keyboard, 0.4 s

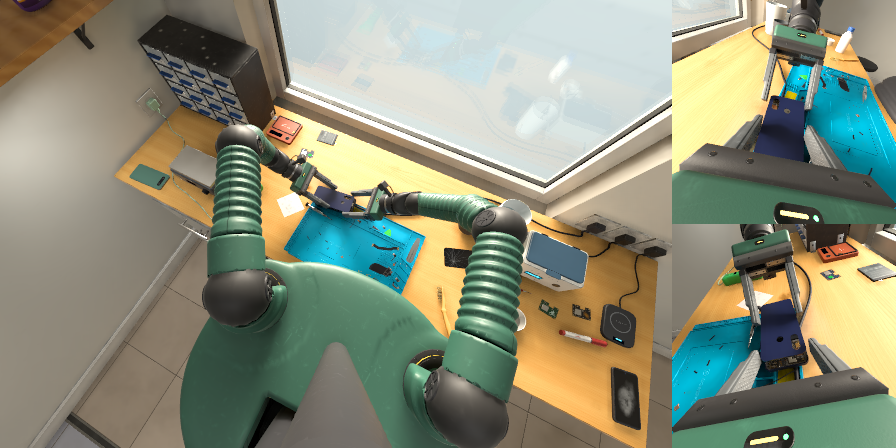R 55 887 422, -76 60 27, 35 2 94, 82. L -23 875 450, 78 55 -30, -35 -1 -94, 72. Camera 921, 0 93 36, 100 0 0

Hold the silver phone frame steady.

R> a1 f4 L> d7 f7 s3 x8
